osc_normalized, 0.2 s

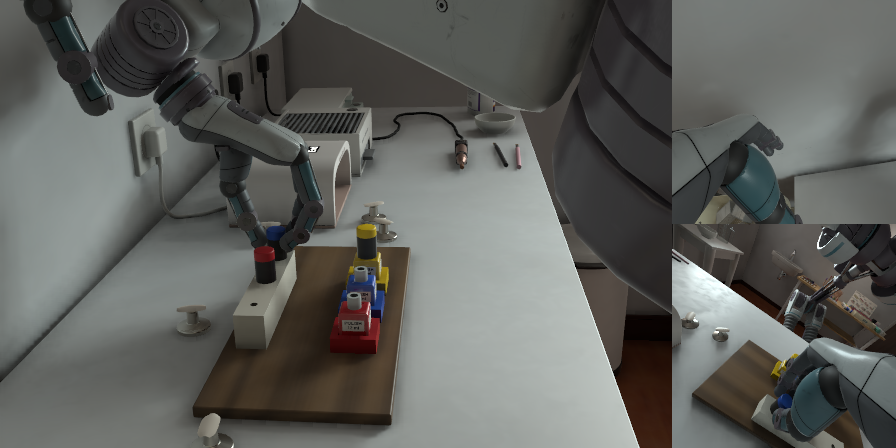R 593 -293 83, -3 1 -100, -94 33 4, 16, tips 22 40 153, 34 76 154, 9 76 155. L 819 -22 310, 0 0 -100, -100 0 0, 119, tips 22 14 152, 30 -130 154, 6 -130 154. Camera 702 543 408, -20 -91 -35, -97 23 -4

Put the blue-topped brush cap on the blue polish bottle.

[0.000, 0.000, 0.048, 0.000, 0.000, 0.000, 1.00, 0.005, 0.048, -0.018, -0.003, -0.027, -0.009, -0.003, -0.024, -0.013, 0.000, 0.000, 0.000, 0.000, 0.000, 0.000, -1.00, 0.000, 0.000, 0.000, 0.000, 0.000, 0.000, 0.000, 0.000, 0.000]
